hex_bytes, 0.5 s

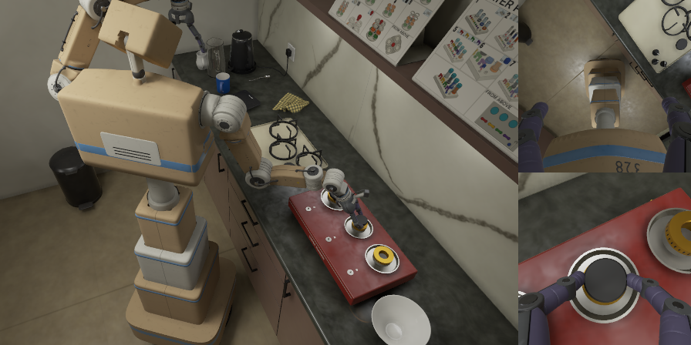R 426 1196 926, 57 82 -8, -13 0 -99, 43, tips 0 -29 146, 0 31 146. L -258 736 1370, 0 100 0, 97 0 -23, 126, tips 0 75 146, 0 -74 147. Base. Camera 1333, 2 72 70, 100 -3 0

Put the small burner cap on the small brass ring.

7D7803834800800800C60800800800800800800800800800800800800000800800800800800800800800800
